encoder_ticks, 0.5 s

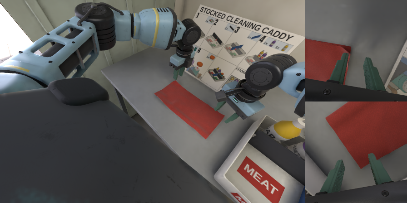R joints 133 10 -115 86 108 -68 95, 521 -13 885, 0 4 -100, 43 90 4, 47. L joints 121 33 -103 73 95 -81 -61, 614 246 864, -1 1 -100, 99 -17 -1, 30. Torso joints 387. Base. Head 40 54. Camera 177 47 1280, 44 38 -81, 65 -76 0
3564,2164,742,3028,3275,1279,3126,47,3421,2428,881,2879,3129,1132,1359,30,387,0,0,2048,2505,2667

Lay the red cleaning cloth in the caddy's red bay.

3561,2197,760,3106,3244,1288,2955,50,3424,2429,882,2880,3130,1130,1360,31,386,0,0,2048,2506,2667
